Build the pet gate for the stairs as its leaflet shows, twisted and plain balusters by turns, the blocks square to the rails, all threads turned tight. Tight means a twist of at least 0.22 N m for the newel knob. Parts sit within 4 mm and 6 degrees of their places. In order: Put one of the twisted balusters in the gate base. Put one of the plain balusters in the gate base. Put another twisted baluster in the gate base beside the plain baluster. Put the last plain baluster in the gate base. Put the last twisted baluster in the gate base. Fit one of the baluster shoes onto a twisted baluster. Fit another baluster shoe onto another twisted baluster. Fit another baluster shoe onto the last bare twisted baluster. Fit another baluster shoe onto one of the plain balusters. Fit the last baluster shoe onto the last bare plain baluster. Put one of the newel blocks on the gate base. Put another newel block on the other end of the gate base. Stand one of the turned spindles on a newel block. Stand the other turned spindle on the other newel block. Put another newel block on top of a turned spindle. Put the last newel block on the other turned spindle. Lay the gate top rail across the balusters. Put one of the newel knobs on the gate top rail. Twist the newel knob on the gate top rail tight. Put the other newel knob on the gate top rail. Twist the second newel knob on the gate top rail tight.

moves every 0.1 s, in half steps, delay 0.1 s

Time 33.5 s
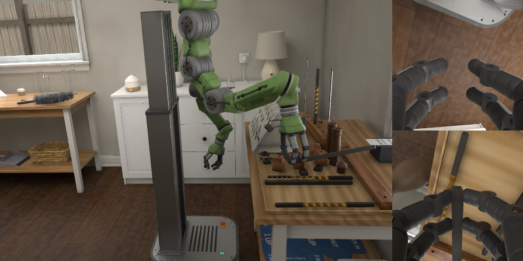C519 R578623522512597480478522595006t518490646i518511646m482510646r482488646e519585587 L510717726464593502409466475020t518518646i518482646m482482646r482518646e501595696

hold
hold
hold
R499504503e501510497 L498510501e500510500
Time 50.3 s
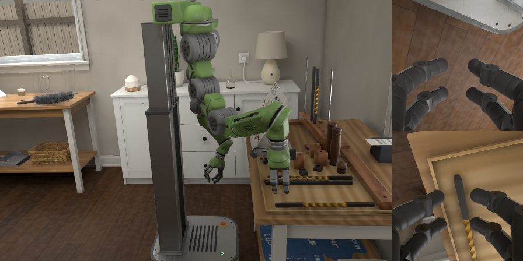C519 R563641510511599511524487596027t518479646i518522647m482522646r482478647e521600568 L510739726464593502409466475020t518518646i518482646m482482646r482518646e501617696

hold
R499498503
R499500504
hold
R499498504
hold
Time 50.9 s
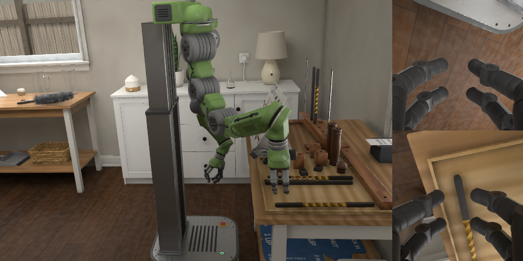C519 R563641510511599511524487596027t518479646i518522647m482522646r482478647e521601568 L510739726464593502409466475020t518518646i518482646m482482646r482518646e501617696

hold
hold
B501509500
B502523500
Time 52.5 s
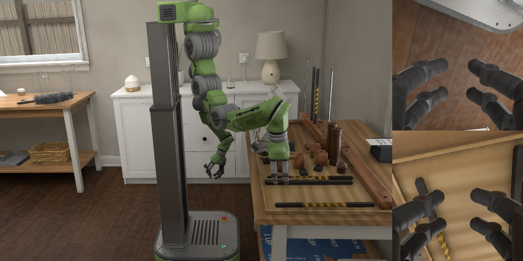C519 R566640525511599510524488596027t518479646i518522647m482522646r482478647e524601582 L513739741464593501409466475020t518518646i518482646m482482646r482518646e504617710

hold
R499500496498498501500
R499502492497494503500
R500506481494488506500
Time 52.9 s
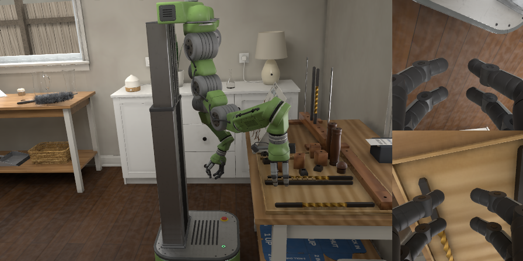C519 R566641523510599510523488597027t518479646i518522647m482522646r482478647e524601582 L513739740464593502409466475020t518518646i518482646m482482646r482518646e504617710

R500508468490484509500
R500510460489484510500
R498510461488484508500
R497508472489488506500
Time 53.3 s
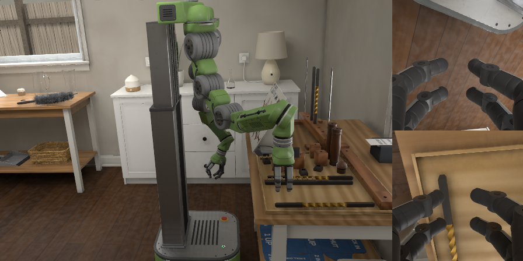C519 R566644516503600505513495599027t518479646i518522647m482522646r482478647e527599579 L513739740464593502409466475020t518518646i518482646m482482646r482518646e504617710

R497504484491494505500
R498500494
R498498501498498501500
hold
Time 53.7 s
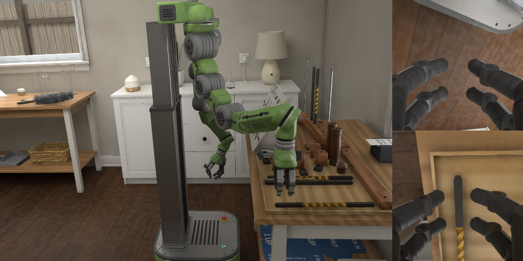C519 R566645512500600500509500600027t518479646i518522647m482522646r482478647e528598577 L513739740464593502409466475020t518518646i518482646m482482646r482518646e504617710

hold
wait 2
R499498504
R500498506
hold
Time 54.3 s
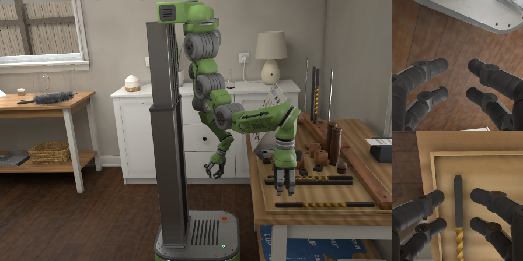C519 R566645512500600500508500600027t518479646i518522647m482522646r482478647e528599578 L513739740464593502409466475020t518518646i518482646m482482646r482518646e504617710

hold
hold
R499502503
R499510503
R499524503
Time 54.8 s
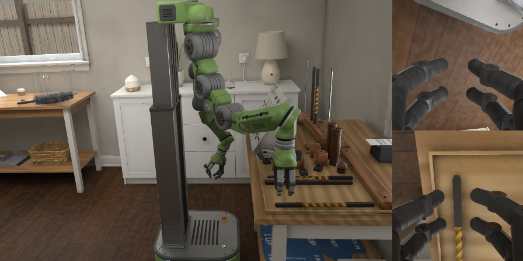C519 R566645513500600500508500600027t518479646i518522647m482522646r482478647e528599578 L513739740464593502409466475020t518518646i518482646m482482646r482518646e504617710

R500534500499500498500
R500538500
R498538501
R499532503
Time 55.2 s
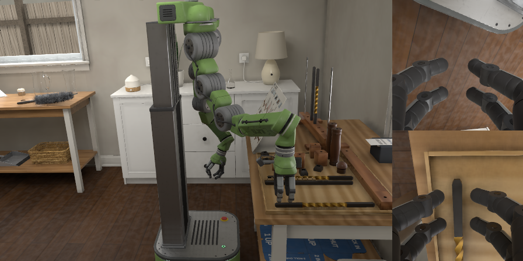C519 R566652513500600500508500600027t518479646i518522647m482522646r482478647e527601578 L513739740464593502409466475020t518518646i518482646m482482646r482518646e504617710

R499522503
R499512503
hold
R499500503
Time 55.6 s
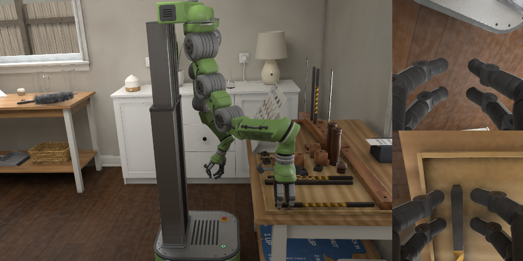C519 R566658513500600500508500600027t518479646i518522647m482522646r482478647e527602579 L513739740464593502409466475020t518518646i518482646m482482646r482518646e504617710

hold
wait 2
Rt501504500i500495500m500496500r500505500
hold
Rt500504500i500495500m500496500r500505500
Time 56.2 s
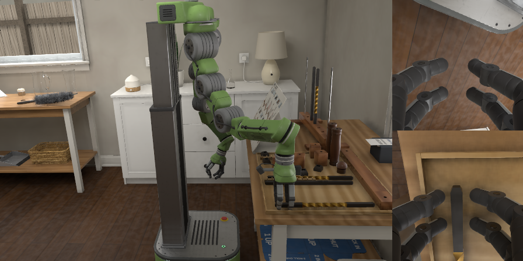C519 R566658513500600500508500600023t518481646i518520647m482520646r482480647e527602579 L513739740464593502409466475020t518518646i518482646m482482646r482518646e504617710

Rt500504500i500495500m500496500r500505500
Rt500504500i500495500m500496500r500505500
Rt500504500i500495500m500496500r500505500
Rt500504500i500495500m500496500r500505500
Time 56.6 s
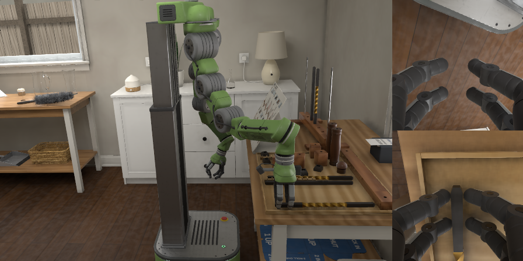C519 R566658513500600500508500600012t518486646i518514647m482516646r482486647e527602579 L513739740464593502409466475020t518518646i518482646m482482646r482518646e504617710

Rt500504501i500499500m500496501r500501500
Rt500499500m500496500
Rt500506498i500489496m500492497r500510496
Rt500517491i500472486m500476487r500527486
Rt500528484i500461474m500464476r500540474
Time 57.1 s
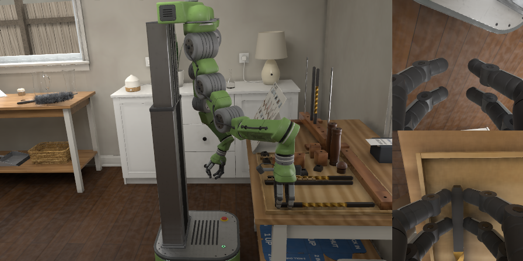C519 R566658513500600500508500600009t518488647i518512647m482512647r482488647e527602579 L513739740464593502409466475020t518518646i518482646m482482646r482518646e504617710

R498494501t500529481i500458470m500461472r500542470
R498488501t500528482i500459471m500462473r500541471
R499476503
R499462503
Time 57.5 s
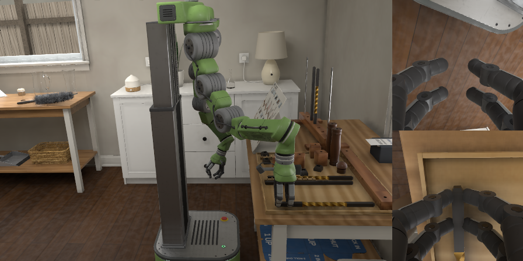C519 R566657513500600500508500600006t518490645i518511646m482511646r482490646e527602579 L513739740464593502409466475020t518518646i518482646m482482646r482518646e504617710

R506448500497498499500t500527483m500461473
R518436496495496497500
R535430497491490497500
R555430501486484496500
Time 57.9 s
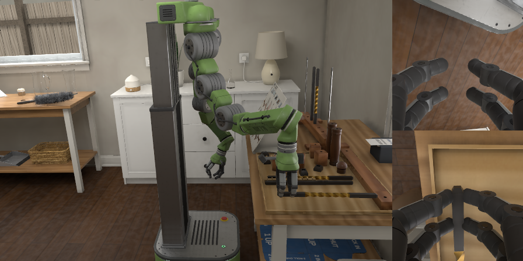C519 R569646512500600497506503600006t518490645i518511646m482511646r482490646e528600578 L513739740464593502409466475020t518518646i518482646m482482646r482518646e504617710

R575438510484476495500
R587448522484472495500
R592458538484468497500
R595464547487466498500
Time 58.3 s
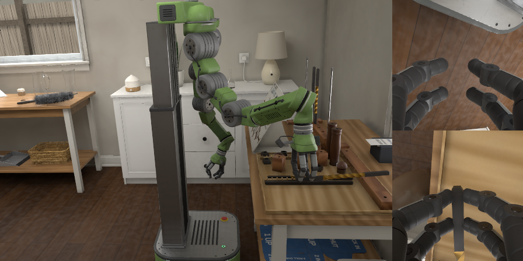C519 R585634515504599486488514598006t518490645i518511646m482511646r482490646e535596579 L513739740464593502409466475020t518518646i518482646m482482646r482518646e504617710

R594468556489466497500
R590470559487466498500
R586472565487466498500
R585468567486466496500
